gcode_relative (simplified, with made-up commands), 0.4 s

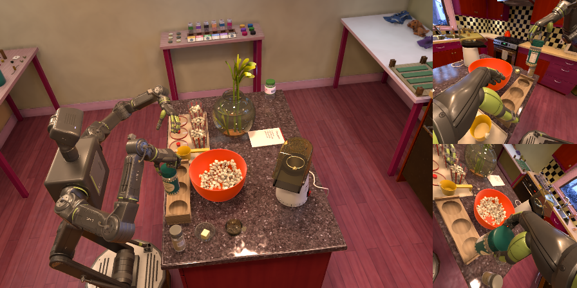R 440 -101 1254, -1 1 -100, 85 53 0, 57, tips 15 10 124, 24 82 125, 6 82 125, -10 43 56, -22 41 51. L 403 268 1178, -31 -66 -68, -78 59 -20, 92, tips 15 7 125, 21 -100 125, 4 -100 125, -12 -101 121, -28 -100 104. Base. Camera 636 -1115 2267, 1 75 -66, 99 -8 -7

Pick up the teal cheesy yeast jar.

T1 G91 G1 X0.6 Y1.2 Z-0.1 A0.0 B0.0 C0.0 S41.8
T2 G91 G1 X0.6 Y1.1 Z-0.5
M100 (base) 3.2 12.7 -0.7
